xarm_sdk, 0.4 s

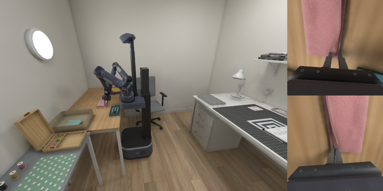R 380 -266 814, 26 0 -97, 97 2 26, 3. L 375 -46 813, 26 0 -97, -97 -2 -26, 20. Base. Camera 15 1358 1490, -10 -92 -39, -99 13 -3
right.set_servo_cartesian([380.3, -265.6, 814.2, 165.1, 0.3, 91.0])
right.set_gripper_position(22)
left.set_servo_cartesian([374.6, -46.5, 813.3, -164.9, -0.2, -88.8])
left.set_gripper_position(156)
base.move(0.0, 0.0, 0.0)

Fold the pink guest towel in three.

right.set_servo_cartesian([368.0, -265.7, 812.7, 165.2, 0.3, 91.0])
right.set_gripper_position(161)
left.set_servo_cartesian([363.0, -46.8, 811.6, -164.9, -0.2, -88.8])
